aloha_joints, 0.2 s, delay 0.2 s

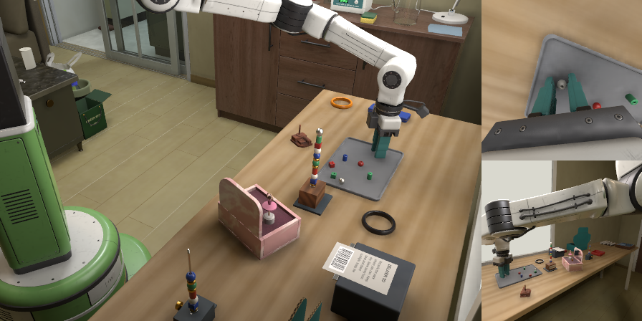R joints 2 78 104 54 -88 -72 148, 832 -327 778, 0 0 -100, -44 -90 0, 24. Torso joints 395. Base. Camera 60 -1052 1413, 36 75 -56, 90 -43 0
[0.035, 1.354, 1.813, 0.941, -1.535, -1.251, 2.588, 0.25, 0.395, 0.000, 0.000, 0.000]

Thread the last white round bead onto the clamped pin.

[0.035, 1.354, 1.813, 0.941, -1.535, -1.251, 2.588, 0.11, 0.395, 0.000, 0.000, 0.000]
